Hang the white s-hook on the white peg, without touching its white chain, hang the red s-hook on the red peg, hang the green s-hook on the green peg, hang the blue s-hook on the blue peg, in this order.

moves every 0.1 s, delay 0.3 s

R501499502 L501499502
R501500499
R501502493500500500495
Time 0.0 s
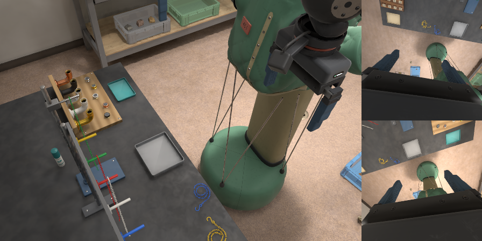C551 R480617446500600500454500589110e440582565 L548604346500600500454500589110e672576356

R502507483499500501500
R503511472498500503487
R504515461497499506500e502498458
R504517453495499509486e506495452
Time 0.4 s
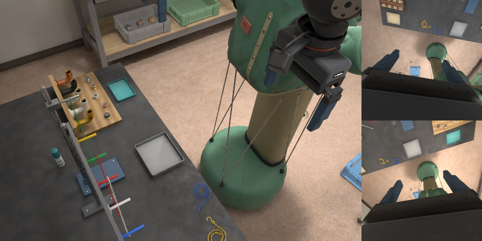C551 R480618444500600500454500589105e439582563 L548604347500600500454500589110e672577356

R505519448494499511500e508495448
R504519447493499512487e509497448
R504520446493499512500e511498446 L500498503
R504520447493499512486e512499447
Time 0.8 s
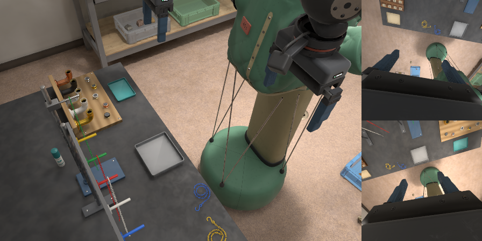C551 R482625427491599496453500588078e441581549 L548604346500600500454500589110e672577356

R503520447493499512500e514500446
R503520446493499512486e516502446
R501519446492499512500e517504447
R500518445492499512497
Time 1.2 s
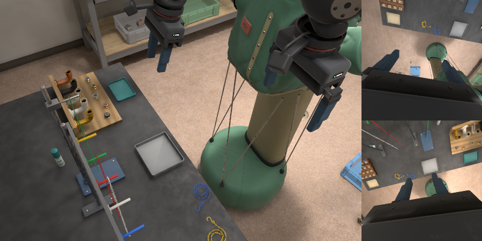C551 R483633404475596487452500588051e445579530 L548604346500600500454500589110e671576356

R498517447493499512500
R496517447493499512500
R492517446492498512500
R488516447492498512500
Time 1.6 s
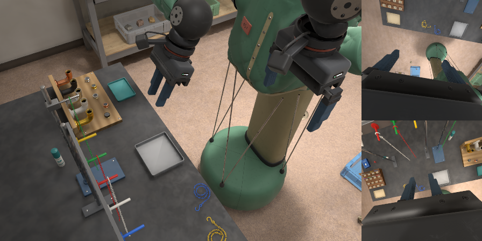C551 R484642381460589478451500587034e452578511 L548604346500600500454500589110e671576356

R483514449493499512500
R479511453493499511500
R477507461494499509500
R477504472496499506500
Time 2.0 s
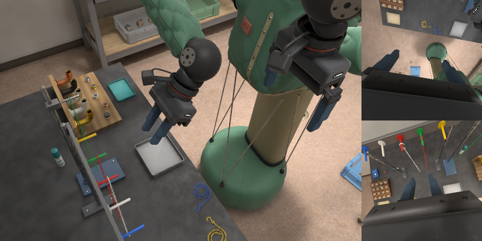C551 R480649358447579469450500586034e460582493 L548604346500600500454500589110e671576356

R480501482
R485499490
R491498496
Re504505491 L501498502
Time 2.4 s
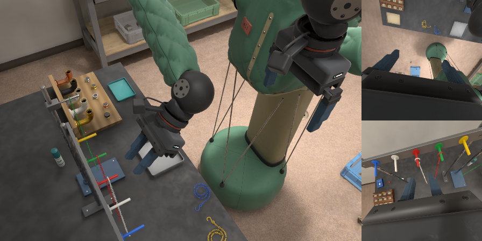C551 R471653343440571465449500586034e465586482 L548604346500600500454500589110e671576356

hold
hold
hold
hold
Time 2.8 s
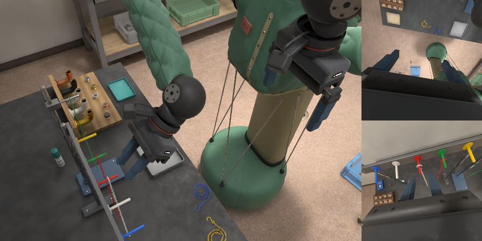C551 R468653341440571464449500586034e465588481 L548604347500600500454500589110e671576356

hold
R500497503
R500497504
hold
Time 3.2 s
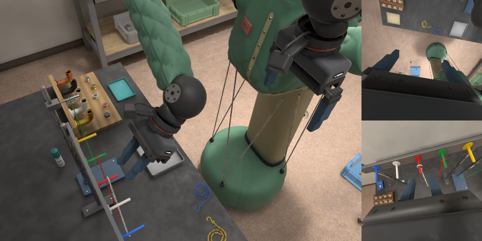C551 R468653341439571464449500586034e465587481 L548604346500600500454500589110e671576356

hold
hold
R498499499
R494501497
R490502494
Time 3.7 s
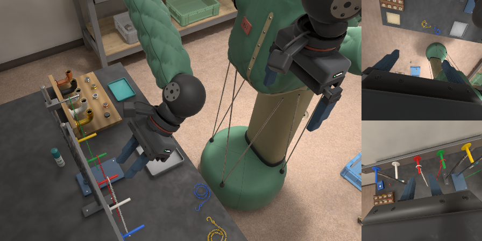C551 R468652341439571464449500586034e465587481 L548604347500600500454500589110e671576356

R487503492499500501500
R485502491
R486501492
R489499494
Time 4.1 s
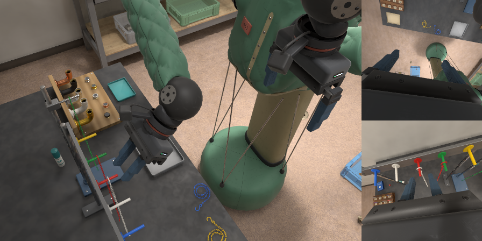C551 R465653339439571464449500586034e465588480 L548604346500600500454500589110e671576356

R493499497
R497498499
hold
hold
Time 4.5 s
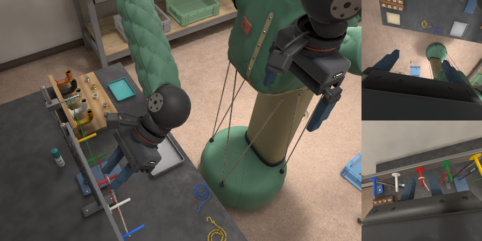C551 R459655335439570464449500586034e465591478 L548604346500600500454500589110e671576356

R500498502500500500481
hold
hold
R501499502
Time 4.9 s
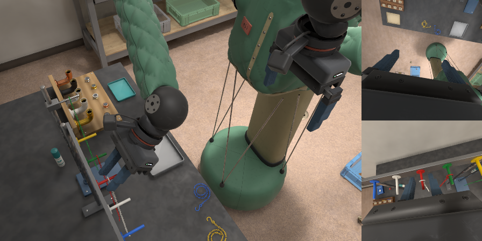C551 R458654335439570464449500586034e465592478 L548604346500600500454500589110e671576356

R501499502500500500495
hold
R501499502500500500495
hold
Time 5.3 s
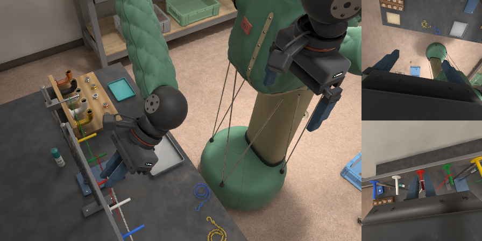C551 R458654335439570464449500586015e465592478 L548604346500600500454500589110e671576356

hold
hold
hold
R501497502
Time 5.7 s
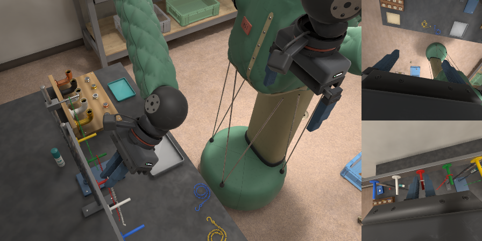C551 R458654335439570464449500586015e465592478 L548604346500600500454500589110e671576356

R502497503
R506497505
R510497508
R514497510
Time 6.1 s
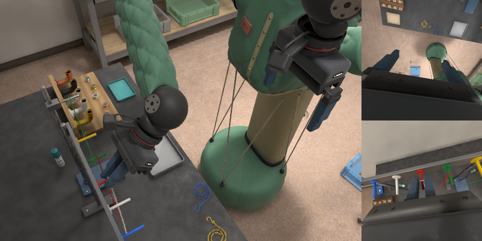C551 R458654335439570464449500586015e465592478 L548604346500600500454500589110e671576356

R516498510
R517499509
R517499507
R516499502
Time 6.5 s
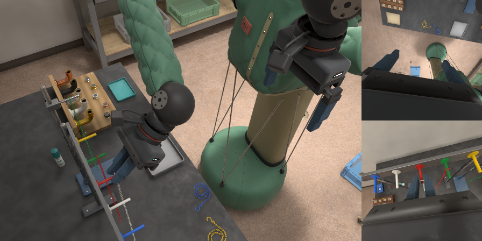C551 R463654337439570464449500586015e465590479 L548604347500600500454500589110e671576356

R516498496
R515498491
R513498488
R510499487
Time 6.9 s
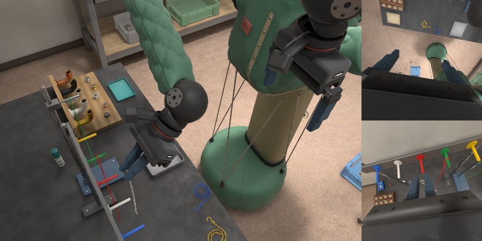C551 R469654339439570464449500586015e466588479 L548604347500600500454500589110e671576356

R510499486499500500500
R508498486
R506498486
R503498487
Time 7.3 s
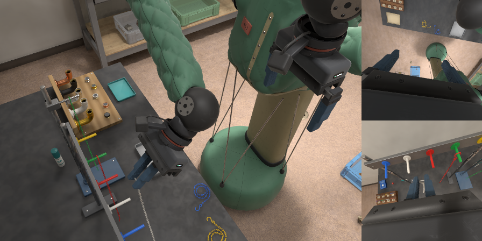C551 R474654333439571464449500586015e470589474 L548604346500600500454500589110e671576356

R499499490
R498498495
R499498500
hold
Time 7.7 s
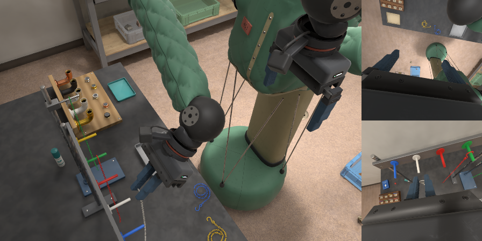C551 R476654327439570464449500586015e474592468 L548604346500600500454500589110e671576356

hold
hold
hold
R501499501
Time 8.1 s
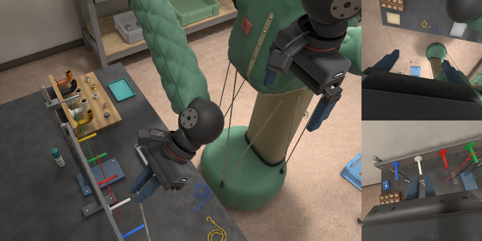C551 R475654326439570463449500586015e475592467 L548604347500600500454500589110e671575356

hold
R501498501
hold
R501498502
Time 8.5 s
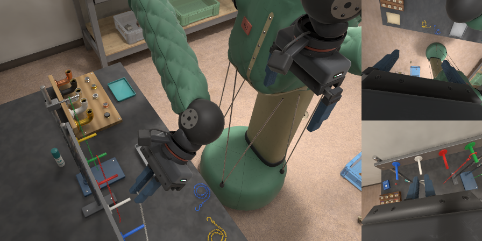C551 R476654325439570463449500586015e475592467 L548604346500600500454500589110e671576356

hold
hold
hold
hold
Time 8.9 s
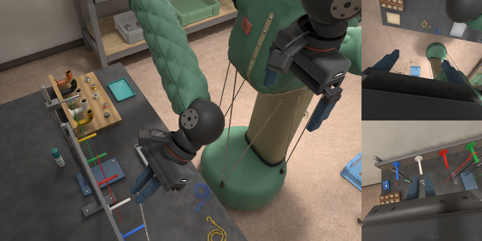C551 R476654325439570463449500586015e475592467 L548604346500600500454500589110e671575356

hold
hold
hold
hold
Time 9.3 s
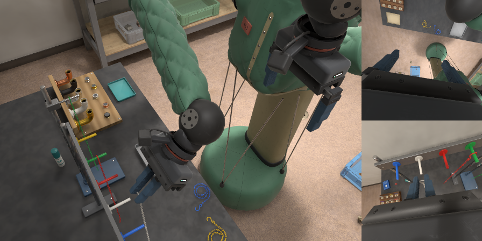C551 R476654325439570463449500586015e475592467 L548604346500600500454500589110e671575356

hold
hold
hold
hold
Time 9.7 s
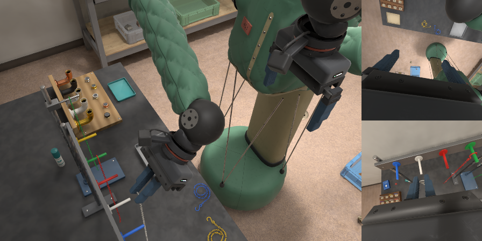C551 R476654325439570463449500586015e475592467 L548604346500600500454500589110e671576356

hold
hold
hold
R496498500
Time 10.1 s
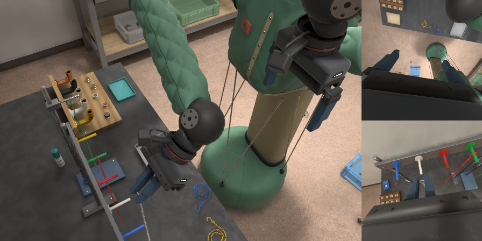C551 R476654325439570463449500586015e475592467 L548604346500600500454500589110e671576356

R492498499
R489498497
R489498496
R488498494
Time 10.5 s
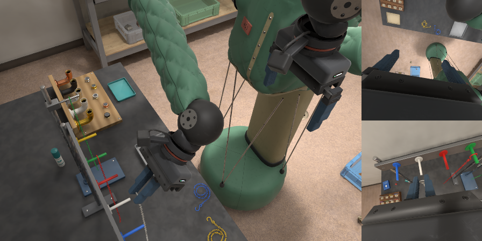C551 R474654325439570463449500586015e475593467 L548604346500600500454500589110e671576356

R488498494
R490499495
R492499497
R495499499
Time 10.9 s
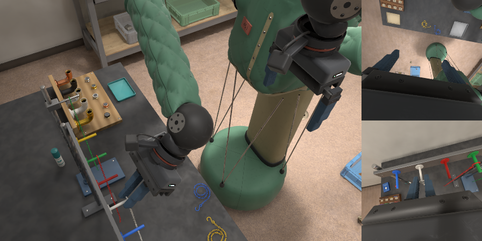C551 R469654322439570464449500586015e475595466 L548604346500600500454500589110e671576356

R498499501500500500519
hold
R501499501
hold
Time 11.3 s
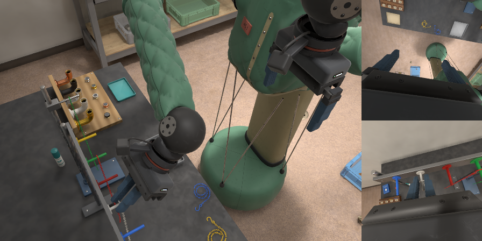C551 R466654320439570463449500586015e475596465 L548604346500600500454500589110e671576356

R501499502
hold
hold
hold
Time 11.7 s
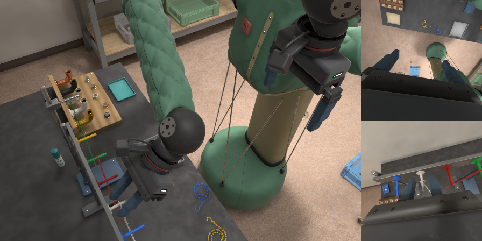C551 R466654320439570464449500586034e475597465 L548604346500600500454500589110e671576356

hold
hold
hold
hold
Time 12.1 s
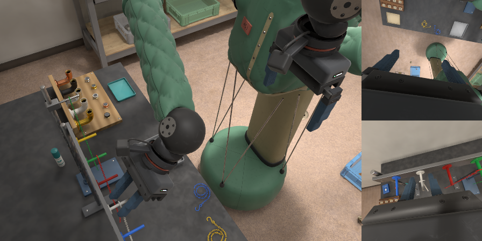C551 R466654320439570464449500586034e475597465 L548604346500600500454500589110e671576356

hold
R505498504
R510498508
R518498512
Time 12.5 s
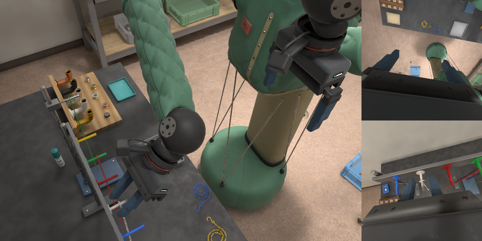C551 R466654320439570464449500586034e475597465 L548604346500600500454500589110e671576356

R521498517
R518498528
R508496539
R494496547
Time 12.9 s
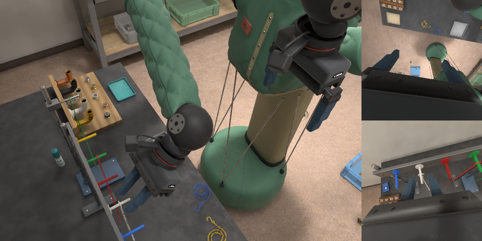C551 R471654323439570463449500586034e475595466 L548604346500600500454500589110e671576356

R482496548
R476496544
R476496540
R480497531
